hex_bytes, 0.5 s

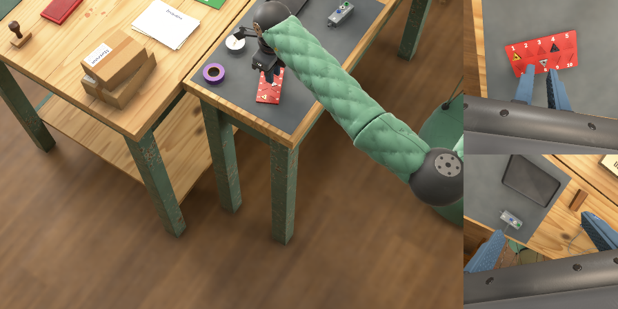R 114 1094 1261, 0 100 0, -18 0 98, 110. L 19 1303 918, 0 100 0, 58 0 81, 19. Camera 1361, -6 88 47, 100 7 0

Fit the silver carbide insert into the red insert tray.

7F98027FD80080080100081D82888E7F97F28C4D3F
